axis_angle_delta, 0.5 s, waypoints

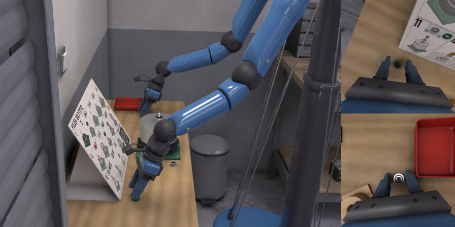R 595 -221 18, 41 8 -91, 18 -98 0, 42. L 591 443 38, 42 7 -91, 18 -98 0, 42. Base. Camera 523 1634 838, -3 -91 -41, -100 2 3

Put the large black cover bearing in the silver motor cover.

right position: 0.0 0.0 0.1; rotation: -0.54 -0.80 0.26 0.1; gripper: 0.2
left position: 0.0 0.0 0.0
base: 0.0 0.0 0.0
